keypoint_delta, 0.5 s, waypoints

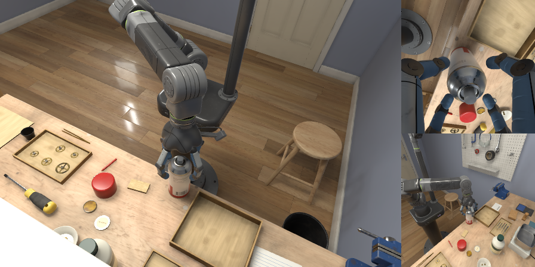R -7 588 401, 0 99 -14, -72 -10 -68, 80, tips 0 -48 147, 48 0 146, 0 48 146, -48 0 146. Camera 1599, 6 75 66, 100 -8 0

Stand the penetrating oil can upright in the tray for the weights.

R500525501476497476525503520t500516500i484500500m500484500r516500500
